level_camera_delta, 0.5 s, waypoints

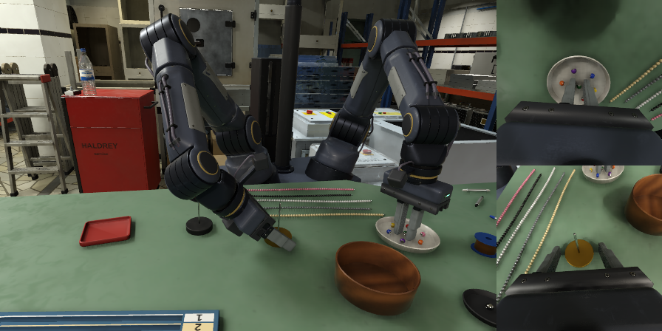R 69 333 502, 69 67 28, 38 0 -93, 74. L 333 334 519, 3 100 2, -55 0 84, 15. Camera 1251, 1 36 93, 100 -3 0

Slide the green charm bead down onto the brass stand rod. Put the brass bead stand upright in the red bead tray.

R500500500500500500472 L500500500500500501491
